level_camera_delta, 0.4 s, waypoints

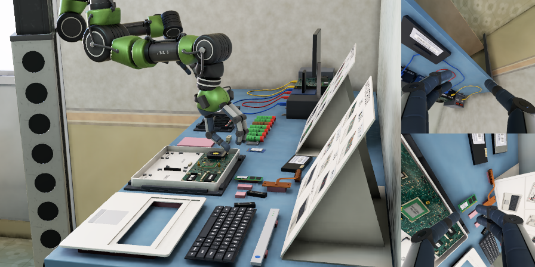R 68 409 1462, 42 85 -31, 71 -52 -47, 28, tips 0 -23 146, 12 22 147, -12 22 147. L -38 366 2298, 48 84 25, -52 4 85, 59, tips 0 39 146, 12 -37 147, -12 -37 147. Base. Camera 503, -1 26 97, 100 3 0

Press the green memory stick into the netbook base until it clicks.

R526513476542584505501t500500500i500501500m500500500 L500500500500500500501t500501500i500500500m500500500
